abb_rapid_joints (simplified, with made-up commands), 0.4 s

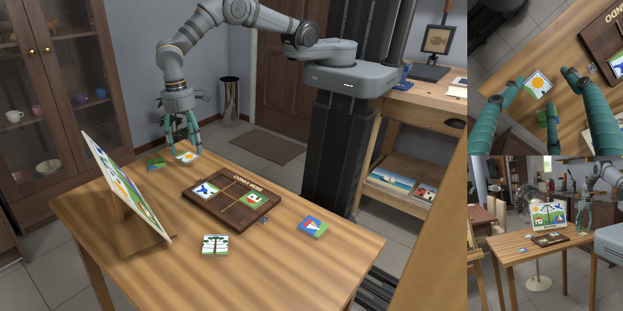R joints 34 -15 62 66 -8 65 -46, 640 -191 50, -1 15 -99, -6 99 15, 85. Torso joints 817. Base. Camera 1178 520 555, -62 -59 -52, -68 73 -1
MoveAbsJ [33.6,-15.2,62.0,65.9,-7.6,65.2,-45.5], v10, fine, tool0;
g_MoveTo 84.9;
Set_torso [817.0];
Set_base [0.0,0.0,0.0];

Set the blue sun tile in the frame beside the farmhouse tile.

MoveAbsJ [33.6,-15.3,64.8,66.6,-5.9,61.1,-44.9], v80, fine, tool0;
Set_base [0.0,-0.2,0.0];
